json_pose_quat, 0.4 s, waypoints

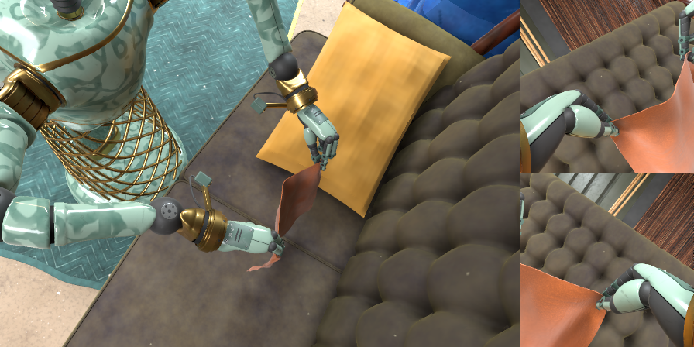R 557 -138 701, 49 28 -82, 84 11 53, 0, tips 12 36 105, 14 46 106, 5 38 53. L 556 57 681, 41 -39 -82, -86 12 -49, 0, tips 13 -36 105, 13 -47 106, 5 -38 52. Camera 539 -311 1317, -11 41 -91, 86 49 12
{"right": {"position": [0.557, -0.138, 0.701], "rotation": [0.103, 0.608, 0.737, 0.277], "gripper": 0.000, "thumb": [0.012, 0.036, 0.105], "index": [0.014, 0.046, 0.106], "middle": [0.005, 0.038, 0.053]}, "left": {"position": [0.556, 0.057, 0.681], "rotation": [0.042, -0.593, 0.748, -0.294], "gripper": 0.000, "thumb": [0.013, -0.036, 0.105], "index": [0.013, -0.047, 0.106], "middle": [0.005, -0.038, 0.052]}}

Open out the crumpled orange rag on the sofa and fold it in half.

{"right": {"position": [0.574, -0.141, 0.687], "rotation": [0.102, 0.614, 0.732, 0.276], "thumb": [0.019, 0.077, 0.077], "index": [0.023, 0.004, 0.075]}, "left": {"position": [0.575, 0.060, 0.688], "rotation": [0.104, -0.615, 0.731, -0.278], "thumb": [0.019, -0.079, 0.077], "index": [0.024, -0.004, 0.074]}}
